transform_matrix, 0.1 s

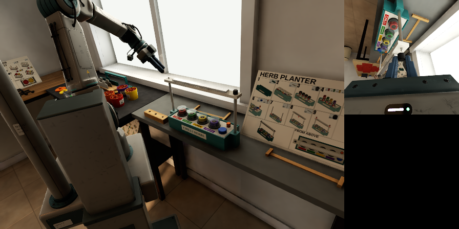R 378 -304 308, -31 -53 -79, 86 -51 0, 17. Base. Camera -617 -125 624, 85 -17 -50, -27 -95 -14
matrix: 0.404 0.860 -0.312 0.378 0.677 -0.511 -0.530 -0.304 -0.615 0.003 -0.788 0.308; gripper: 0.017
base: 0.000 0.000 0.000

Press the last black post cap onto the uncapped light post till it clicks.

matrix: 0.405 0.860 -0.311 0.378 0.678 -0.510 -0.530 -0.303 -0.614 0.004 -0.789 0.308; gripper: 0.009
